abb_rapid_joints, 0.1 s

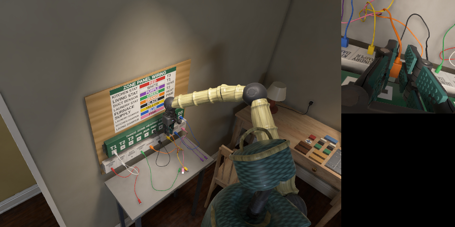R joints 127 9 43 87 -45 -59 27, 807 40 274, 2 2 -100, -38 92 1, 15. Torso joints 675. Camera -235 454 1332, 72 -29 -63, -34 -94 5
MoveAbsJ [127.0,8.9,43.3,86.5,-44.8,-59.4,27.0], vmax, fine, tool0;
g_MoveTo 15.0;
Set_torso [675.2];

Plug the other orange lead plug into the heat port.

MoveAbsJ [125.6,7.4,42.9,83.4,-45.3,-59.4,28.4], vmax, fine, tool0;
g_MoveTo 0.2;
Set_torso [676.2];
